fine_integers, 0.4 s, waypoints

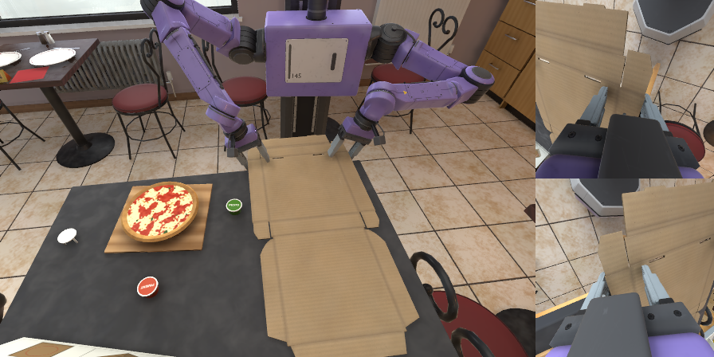R 407 -192 858, -5 38 -92, -12 91 39, 60. L 373 81 858, 6 -38 -92, -12 92 -38, 60. Base. Camera 1059 -121 1455, -69 -4 -72, -3 100 -3
40685,-19161,85811,2032,-30469,-6104,5986,37345,8057,85780,-2057,30440,-6074,5993,0,0,0

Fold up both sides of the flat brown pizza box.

40656,-18301,86135,2036,-30672,-5125,5800,37491,7251,86092,-2086,30668,-5091,5800,-9,0,-3
